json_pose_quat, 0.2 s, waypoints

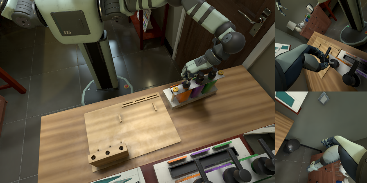R 475 -329 1239, 1 1 -100, 96 -29 0, 81, tips 13 -10 103, 18 89 104, 3 90 105, -11 90 102. L 414 512 999, 0 1 -100, -3 100 1, 15, tips 13 -25 104, 20 -52 105, 5 -53 105, -8 -36 47. Base. Camera 813 277 1536, -54 1 -84, 7 100 -3
{"right": {"position": [0.475, -0.329, 1.239], "rotation": [0.000, -0.803, -0.597, -0.004], "gripper": 0.081, "thumb": [0.013, -0.010, 0.103], "index": [0.018, 0.089, 0.104], "middle": [0.003, 0.090, 0.105], "ring": [-0.011, 0.090, 0.102]}, "left": {"position": [0.414, 0.512, 0.999], "rotation": [0.002, -0.015, 1.000, 0.003], "gripper": 0.015, "thumb": [0.013, -0.025, 0.104], "index": [0.020, -0.052, 0.105], "middle": [0.005, -0.053, 0.105], "ring": [-0.008, -0.036, 0.047]}, "base": [0.000, 0.000, 0.000]}

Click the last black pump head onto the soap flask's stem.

{"right": {"position": [0.476, -0.329, 1.239]}, "left": {"position": [0.413, 0.513, 0.994], "rotation": [0.002, 0.007, 1.000, 0.002], "gripper": 0.000, "thumb": [0.014, -0.038, 0.100], "index": [0.019, -0.046, 0.103], "middle": [0.005, -0.047, 0.103]}}
